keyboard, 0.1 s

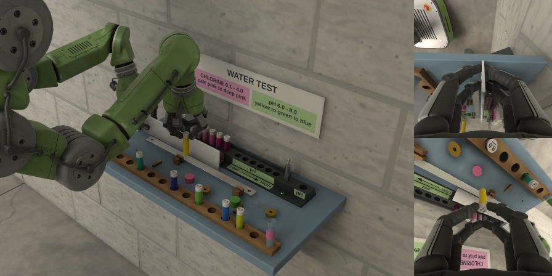R -45 644 1047, 4 93 35, -99 -1 12, 10, tips 19 -13 146, 18 13 146, -18 5 144, -18 -7 143. L -174 745 1232, 28 93 -24, 66 0 75, 0, tips 18 6 146, 18 -8 146, -18 -7 146, -18 6 146. Base. Camera 770, 0 54 84, 100 -1 0

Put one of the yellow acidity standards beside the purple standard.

R> d23 r3 w6 x10
